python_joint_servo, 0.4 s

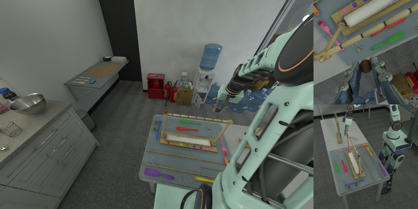R joints 16 16 -2 106 3 42 -7, 527 -148 1136, 25 -5 -97, 22 98 1, 22. Torso joints 456. Base. Camera 2 150 1599, 73 13 -67, 17 -98 0
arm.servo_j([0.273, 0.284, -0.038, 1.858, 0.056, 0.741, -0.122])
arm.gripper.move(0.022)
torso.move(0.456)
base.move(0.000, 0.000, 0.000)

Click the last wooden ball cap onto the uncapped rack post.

arm.servo_j([0.427, 0.282, -0.073, 1.870, 0.118, 0.737, -0.318])
arm.gripper.move(0.000)
